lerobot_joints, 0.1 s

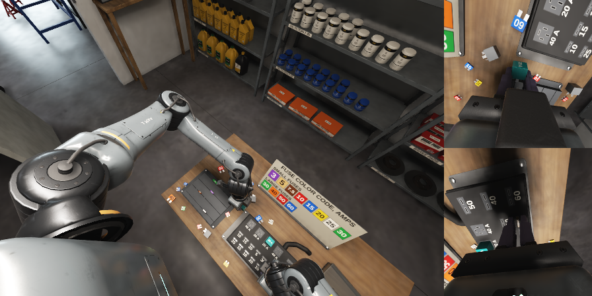R joints 63 26 -113 105 -62 -33 65, 292 -104 61, 0 0 -100, -98 -19 0, 14. L joints 56 41 -98 102 -54 -27 68, 360 154 66, 3 -15 -99, -96 -29 1, 27. Torso joints 738. Base. Camera 196 55 894, 26 41 -88, 84 -55 0
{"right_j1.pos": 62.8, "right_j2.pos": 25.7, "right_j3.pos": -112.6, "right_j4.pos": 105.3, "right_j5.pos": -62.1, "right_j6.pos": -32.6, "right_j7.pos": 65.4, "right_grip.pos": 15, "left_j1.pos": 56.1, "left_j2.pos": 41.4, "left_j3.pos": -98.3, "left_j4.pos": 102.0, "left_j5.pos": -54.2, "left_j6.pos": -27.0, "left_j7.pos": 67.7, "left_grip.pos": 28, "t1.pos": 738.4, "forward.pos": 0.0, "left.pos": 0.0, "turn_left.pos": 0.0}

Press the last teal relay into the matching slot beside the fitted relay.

{"right_j1.pos": 62.8, "right_j2.pos": 25.7, "right_j3.pos": -112.6, "right_j4.pos": 105.4, "right_j5.pos": -62.1, "right_j6.pos": -32.6, "right_j7.pos": 65.5, "right_grip.pos": 20, "left_j1.pos": 54.8, "left_j2.pos": 47.1, "left_j3.pos": -98.4, "left_j4.pos": 106.2, "left_j5.pos": -43.1, "left_j6.pos": -22.1, "left_j7.pos": 59.6, "left_grip.pos": 18, "t1.pos": 737.8, "forward.pos": 0.2, "left.pos": 0.0, "turn_left.pos": 0.0}
